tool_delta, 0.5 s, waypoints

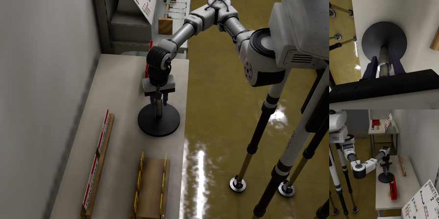R -14 985 851, 0 100 -1, -98 0 -22, 35. Base. Camera 1845, 1 77 64, 100 -1 0

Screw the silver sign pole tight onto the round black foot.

R500501501500500374500 B500500500
